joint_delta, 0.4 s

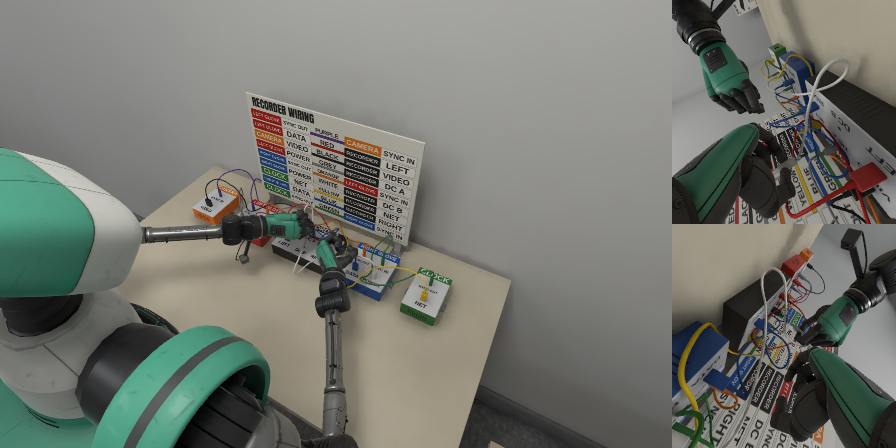R joints 15 23 -33 94 0 -5 -61, 598 -84 146, 99 -13 -7, 13 99 0, 11, tips 17 29 107, 17 66 108, 6 43 74, -10 40 66, -21 39 60. L joints 44 38 -66 88 -19 -9 -7, 624 65 141, 96 1 -26, -1 100 1, 1, tips 18 -34 107, 19 -56 108, 7 -46 62, -10 -43 56, -22 -42 51. Torso joints 318. Base. Camera -26 -421 917, 61 36 -70, 50 -87 -1

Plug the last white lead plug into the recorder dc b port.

R500500500500500501500499t500500500i500499500m500500500r500500500l500500500 L355422646451384566459499t501494497i501506497m500500500r500500500l500500500
